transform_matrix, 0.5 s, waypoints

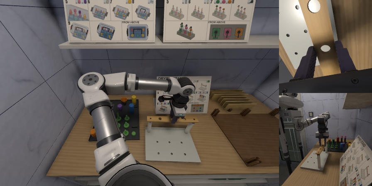R 578 -192 174, 0 0 -100, 100 -3 0, 35. Base. Camera 255 -1 638, 76 -1 -65, -1 -100 0
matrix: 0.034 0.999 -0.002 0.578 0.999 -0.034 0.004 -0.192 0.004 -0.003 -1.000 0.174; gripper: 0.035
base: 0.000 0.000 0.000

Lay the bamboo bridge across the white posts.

matrix: 0.034 0.999 -0.002 0.578 0.999 -0.034 0.004 -0.192 0.004 -0.002 -1.000 0.162; gripper: 0.026
